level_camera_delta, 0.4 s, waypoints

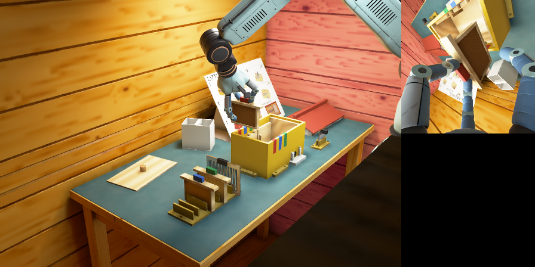R 121 417 1250, 35 79 50, -94 27 21, 61, tips 0 -25 146, 55 31 147, -24 13 148. Base. Camera 663, -1 39 92, 100 3 0

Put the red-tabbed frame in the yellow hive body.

R536522498500499500485t500507497i501500500m507490497
